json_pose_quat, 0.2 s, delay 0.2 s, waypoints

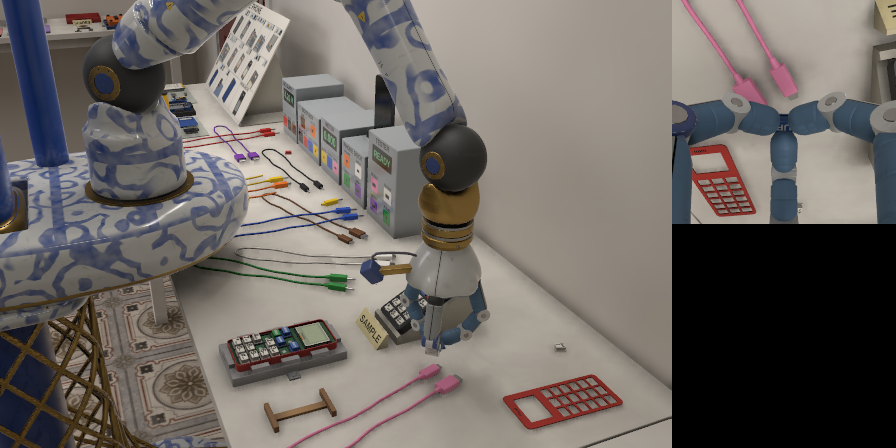R 363 -387 48, 0 -1 -100, 67 74 -1, 8, tips 0 -12 132, 11 6 132, -11 6 133. Base. Camera -22 -981 567, 34 83 -45, 93 -38 0
{"arm": {"position": [0.363, -0.387, 0.048], "rotation": [0.002, 0.361, 0.932, -0.005], "gripper": 0.008, "thumb": [0.000, -0.012, 0.132], "index": [0.011, 0.006, 0.132], "middle": [-0.011, 0.006, 0.133]}, "base": [0.000, 0.000, 0.000]}

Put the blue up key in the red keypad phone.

{"arm": {"position": [0.264, -0.337, 0.051], "rotation": [-0.002, 0.304, 0.953, -0.002], "gripper": 0.000, "thumb": [0.000, -0.002, 0.124], "index": [-0.004, -0.002, 0.121], "middle": [0.005, -0.002, 0.120]}, "base": [0.001, 0.000, 0.000]}
